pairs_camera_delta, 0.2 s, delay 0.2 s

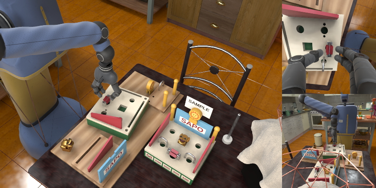R -167 2 1339, -7 65 75, -90 -37 23, 35, tips 0 -29 177, 15 29 178, -15 28 178. Base. Camera 1139, 3 -67 -74

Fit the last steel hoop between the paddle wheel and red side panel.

position x=+61 y=-38 z=+3 rotation rx=+2.5 ry=+9.2 rz=+6.5 grip=+1 thumb thumb_x=+0 thumb_y=+0 thumb_z=+0 index index_x=+0 index_y=+1 index_z=+0 middle middle_x=+0 middle_y=+0 middle_z=+0 | base forward=+0 left=+0 turn_left=+0.0
